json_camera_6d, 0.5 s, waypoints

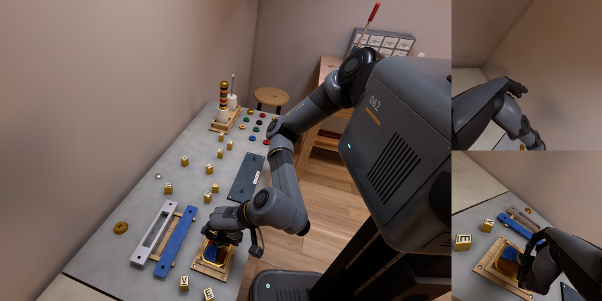R -12 246 629, -5 75 66, -92 -29 27, 10, tips 17 27 108, 25 63 109, 6 44 69, -13 41 62. L -122 157 162, -42 -47 77, 89 -40 24, 96, tips 17 13 122, 29 -106 123, 6 -107 125, -18 -107 121. Base. Camera 1519, 5 -76 -65
{"right": {"position": [-0.012, 0.246, 0.629], "rotation": [-0.388, 0.592, -0.706, -0.921, -0.286, 0.266], "gripper": 0.010, "thumb": [0.017, 0.027, 0.108], "index": [0.025, 0.063, 0.109], "middle": [0.006, 0.044, 0.069], "ring": [-0.013, 0.041, 0.062]}, "left": {"position": [-0.122, 0.157, 0.162], "rotation": [-0.195, -0.785, -0.588, 0.886, -0.398, 0.237], "gripper": 0.096, "thumb": [0.017, 0.013, 0.122], "index": [0.029, -0.106, 0.123], "middle": [0.006, -0.107, 0.125], "ring": [-0.018, -0.107, 0.121]}, "base": [0.000, 0.000, 0.000]}

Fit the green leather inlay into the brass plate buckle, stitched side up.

{"right": {"position": [-0.012, 0.284, 0.622], "rotation": [-0.471, 0.566, -0.677, -0.881, -0.341, 0.328], "gripper": 0.008, "thumb": [0.018, 0.028, 0.107], "index": [0.025, 0.061, 0.108], "middle": [0.006, 0.044, 0.070], "ring": [-0.013, 0.040, 0.062]}, "left": {"position": [-0.122, 0.156, 0.163], "rotation": [-0.195, -0.785, -0.588, 0.887, -0.397, 0.237], "gripper": 0.096, "thumb": [0.017, 0.013, 0.122], "index": [0.029, -0.106, 0.124], "middle": [0.006, -0.107, 0.125], "ring": [-0.018, -0.107, 0.121]}, "base": [0.000, 0.000, -0.001]}
